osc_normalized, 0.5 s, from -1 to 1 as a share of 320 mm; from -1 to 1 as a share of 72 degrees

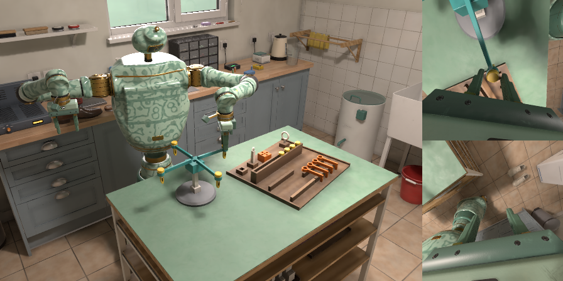R 336 -394 274, -1 0 -100, 1 -100 0, 60. L 531 226 192, 1 0 -100, -98 19 -1, 37. Base. Camera 1763 -230 904, -84 27 -47, 31 95 -1

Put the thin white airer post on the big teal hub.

[0.000, 0.000, 0.000, 0.000, 0.000, 0.000, -0.09, -0.022, 0.051, 0.071, 0.000, 0.000, 0.047, 0.37, 0.000, 0.000, 0.000]
